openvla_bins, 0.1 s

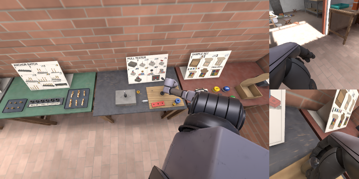R 375 -39 1048, 0 45 89, 82 -51 25, 23, tips 15 27 124, 22 66 126, 5 64 126, -12 61 122, -31 62 109. L -229 620 546, -49 25 83, 18 -91 38, 96, tips 15 12 123, 26 -105 124, 5 -106 125, -16 -106 122, -40 -102 103. Base. Head -59 63. Camera 1748, 0 -45 -89

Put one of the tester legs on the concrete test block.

128 128 128 128 128 128 14 129 135 124 127 126 127 128 126 127 128 128 128 128 128 128 128 128 128 128 128 128 255 128 128 128 128 128 128 128 128 128 128 128 128 128 128 128 128 128 128 128 128
